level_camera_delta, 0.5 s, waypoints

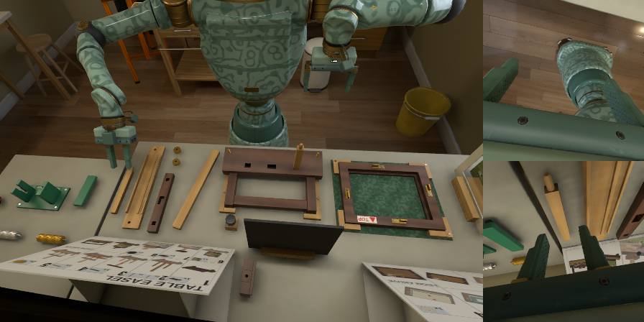R -437 658 476, -5 82 -57, 100 0 -9, 40. L 215 540 643, 0 100 0, -99 0 12, 110. Base. Camera 1584, -6 81 58, 100 8 0

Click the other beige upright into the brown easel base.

R490558456500504500500 L500500500 B500500500
